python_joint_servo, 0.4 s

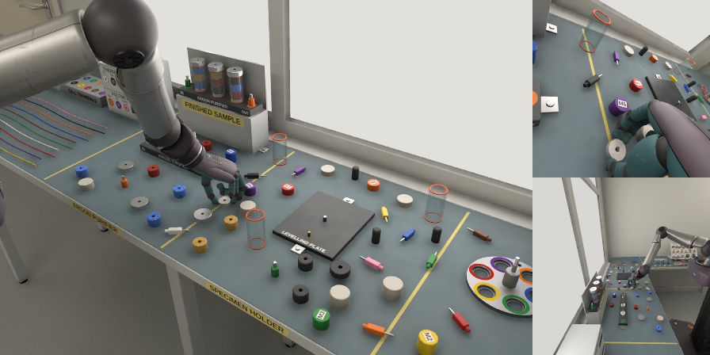R joints 31 75 41 101 49 -51 -56, 580 -21 15, 0 0 -100, 88 -47 0, 27, tips 15 25 124, 24 67 126, 6 67 126, -10 40 66, -21 39 60. Torso joints 783. Base. Camera 103 -806 665, 51 66 -55, 78 -63 -4
arm.servo_j([0.542, 1.311, 0.724, 1.756, 0.861, -0.886, -0.985])
arm.gripper.move(0.027)
arm.move_thumb(0.015, 0.025, 0.124)
arm.move_index(0.024, 0.067, 0.126)
arm.move_middle(0.006, 0.067, 0.126)
arm.move_ring(-0.010, 0.040, 0.066)
arm.move_little(-0.021, 0.039, 0.060)
torso.move(0.783)
base.move(0.000, 0.000, 0.000)

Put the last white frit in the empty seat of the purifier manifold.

arm.servo_j([0.542, 1.314, 0.722, 1.755, 0.859, -0.885, -0.985])
arm.gripper.move(0.010)
arm.move_thumb(0.015, 0.030, 0.124)
arm.move_index(0.024, 0.060, 0.126)
arm.move_middle(0.006, 0.063, 0.125)
arm.move_little(-0.021, 0.039, 0.059)
